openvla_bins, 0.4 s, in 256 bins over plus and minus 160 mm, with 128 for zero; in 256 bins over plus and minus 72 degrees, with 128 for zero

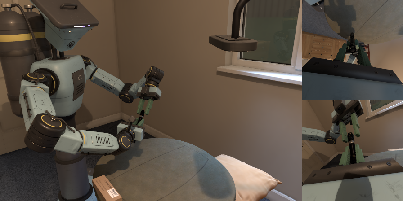R -54 96 1140, 33 -37 87, 94 20 -28, 17. L -38 54 1163, -28 89 -36, 81 2 -59, 36. Camera 610, -3 -95 -32

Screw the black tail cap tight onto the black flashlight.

128 128 128 128 128 128 1 128 128 128 142 85 146 84
